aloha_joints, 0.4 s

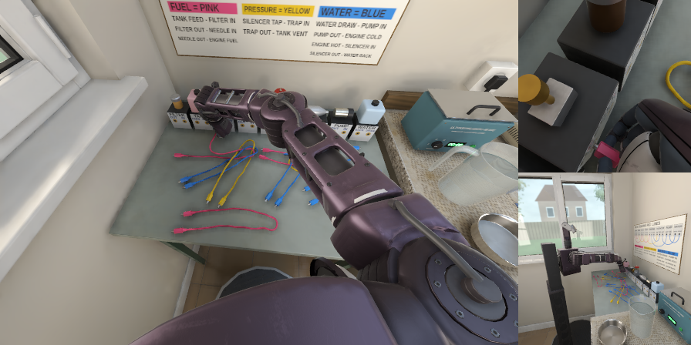R joints 83 5 -107 43 -102 62 -6, 684 -34 30, 63 39 -67, -27 -70 -66, 0, tips 12 31 88, 15 50 91, 5 38 52, -9 36 46, -19 35 43. Torso joints 640. Base. Head -18 56. Camera 117 -22 529, 53 -17 -83, -31 -95 0
[1.442, 0.085, -1.859, 0.754, -1.782, 1.089, -0.113, 0.00, 0.012, 0.031, 0.088, 0.015, 0.050, 0.091, 0.005, 0.038, 0.052, -0.009, 0.036, 0.046, -0.019, 0.035, 0.043, 0.640, 0.000, 0.000, 0.000, -0.311, 0.981]

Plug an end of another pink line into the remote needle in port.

[1.444, 0.085, -1.863, 0.764, -1.792, 1.086, -0.101, 0.00, 0.013, 0.036, 0.086, 0.016, 0.044, 0.089, 0.005, 0.038, 0.052, -0.009, 0.036, 0.046, -0.018, 0.035, 0.043, 0.640, 0.000, 0.000, 0.000, -0.311, 0.981]
